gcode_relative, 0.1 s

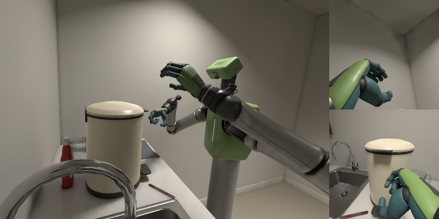R 402 7 258, -3 68 -73, 90 33 28, 14, tips 17 26 107, 18 67 108, 6 43 74, -10 40 66, -21 39 59. L 374 278 507, 67 -73 -14, -41 -20 -89, 34, tips 15 -22 124, 21 -71 125, 4 -71 125, -12 -72 122, -27 -74 109. Camera 416 863 496, -5 -98 -17, -100 4 7

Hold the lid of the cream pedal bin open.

T1 G91 G1 X-2.0 Y13.9 Z-14.7 A-3.9 B-1.2 C1.7 S13.9
T2 G91 G1 X2.8 Y-10.3 Z-8.8 A3.6 B-1.4 C-2.2 S33.5
